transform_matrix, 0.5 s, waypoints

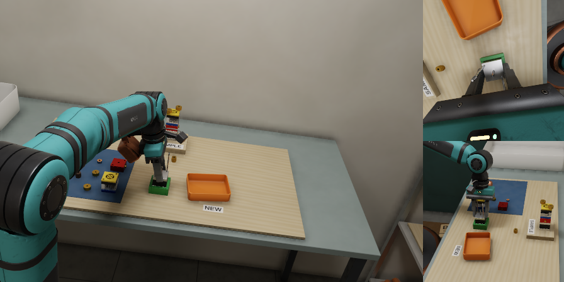R 620 -37 894, 5 -20 -98, -98 -22 0, 42. Camera -322 -348 1652, 83 15 -53, 26 -96 13
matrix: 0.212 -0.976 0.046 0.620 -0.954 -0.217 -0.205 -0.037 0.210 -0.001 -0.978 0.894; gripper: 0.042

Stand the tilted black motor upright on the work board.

matrix: 0.212 -0.976 0.046 0.619 -0.954 -0.217 -0.205 -0.036 0.210 0.000 -0.978 0.877; gripper: 0.032
